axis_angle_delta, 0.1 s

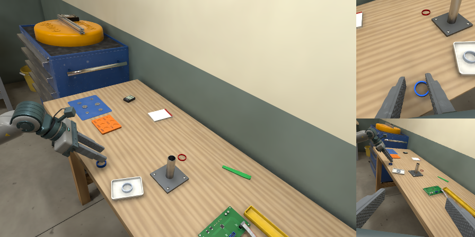R 614 -26 1053, -14 93 -34, 98 18 9, 128. L 273 623 844, 60 30 -74, 45 -89 0, 42. Camera 524 73 1422, 1 82 -57, 99 6 11

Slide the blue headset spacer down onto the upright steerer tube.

right position: 0.0 0.0 0.0; rotation: 0.28 -0.95 0.11 0.1
left position: -1.5 -1.0 0.5; rotation: -0.01 0.01 -1.00 7.5; gripper: 5.5
